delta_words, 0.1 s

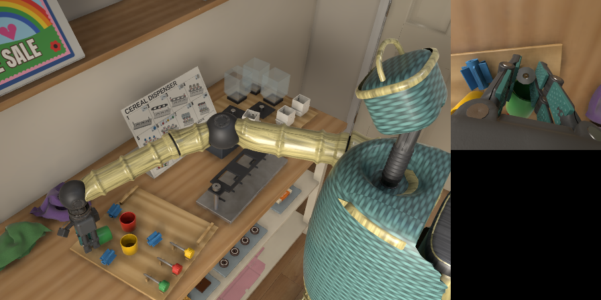R -410 1180 830, 0 100 -1, -61 1 79, 26. Base. Camera 1229, 2 67 74, 100 -3 0

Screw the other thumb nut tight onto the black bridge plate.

R right 10 up 49 away 7 ccw 7 close 26 B500500500
